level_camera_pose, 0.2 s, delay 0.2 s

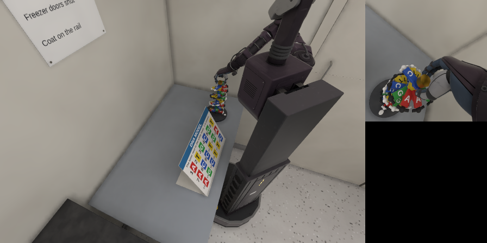R 219 689 925, 1 100 0, -88 1 48, 36, tips 13 15 105, 20 63 106, 6 64 105, -8 33 55, -18 32 50. Base. Camera 1752, -3 76 65, 100 5 0
R555672481501600500412501548036t500500500i500500500m500500500r500500500l500500500 B500500500

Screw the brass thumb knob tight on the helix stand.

R554672481500600500400500498036t500499500
